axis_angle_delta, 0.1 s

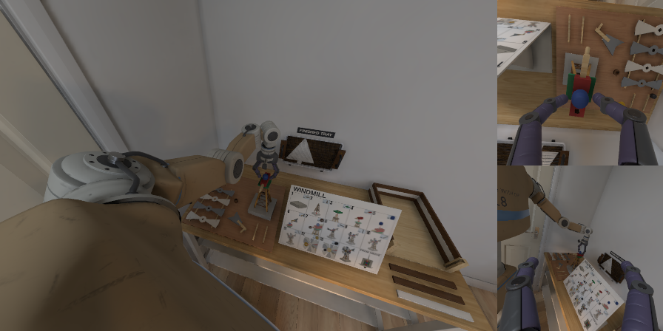R 383 -260 546, 5 100 -7, 95 -2 30, 126, tips 0 -74 146, 0 74 147. L 504 424 262, 0 1 -100, -60 80 1, 38, tips 0 28 146, 0 -27 146. Base. Head 48 41. Camera 73 62 814, 50 56 -66, 74 -67 0

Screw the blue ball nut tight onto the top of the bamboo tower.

right position: 0.0 0.0 0.0; rotation: 0.93 0.32 -0.18 0.1
left position: -0.1 0.0 0.0; rotation: 0.00 0.00 1.00 27.1; gripper: 3.8; thumb: 0.0 0.1 0.0; index: 0.0 0.0 0.0
base: 0.0 0.0 0.0
